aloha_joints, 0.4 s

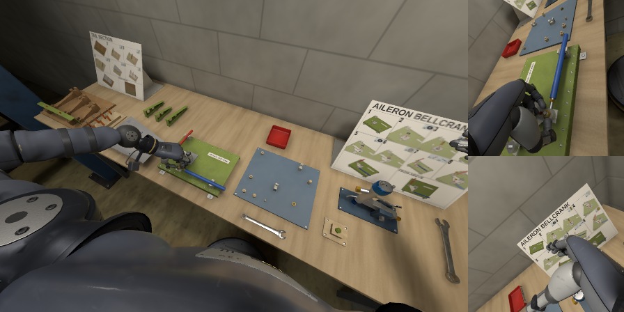R joints -10 58 44 131 -110 76 -81, 461 -384 359, 58 69 -43, 63 -72 -29, 96, tips 15 -12 123, 21 106 124, 4 106 125, -13 107 122, -28 104 102. L joints 64 88 -97 114 110 -33 -57, 372 339 42, -1 1 -100, -47 88 1, 9, tips 17 -30 107, 18 -64 108, 6 -43 74, -10 -40 66, -22 -39 59. Torso joints 760. Base. Head 17 56. Camera 118 21 612, 54 16 -83, 29 -96 0
[1.114, 1.534, -1.695, 1.983, 1.916, -0.585, -1.001, 0.09, 0.017, -0.030, 0.107, 0.018, -0.064, 0.108, 0.006, -0.043, 0.074, -0.010, -0.040, 0.066, -0.022, -0.039, 0.059, -0.176, 1.019, 0.768, 2.280, -1.920, 1.319, -1.413, 1.00, 0.015, -0.012, 0.123, 0.021, 0.106, 0.124, 0.004, 0.106, 0.125, -0.013, 0.107, 0.122, -0.028, 0.104, 0.102, 0.760, 0.000, 0.000, 0.000, 0.293, 0.972]

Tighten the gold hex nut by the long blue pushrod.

[1.064, 1.596, -1.713, 2.124, 1.279, -0.380, -0.109, 0.10, 0.017, -0.030, 0.107, 0.018, -0.064, 0.108, 0.006, -0.043, 0.074, -0.010, -0.040, 0.066, -0.021, -0.040, 0.059, -0.177, 1.019, 0.769, 2.280, -1.920, 1.319, -1.413, 1.00, 0.015, -0.012, 0.123, 0.021, 0.106, 0.124, 0.004, 0.106, 0.125, -0.013, 0.107, 0.122, -0.028, 0.104, 0.102, 0.760, 0.000, 0.000, 0.000, 0.294, 0.972]
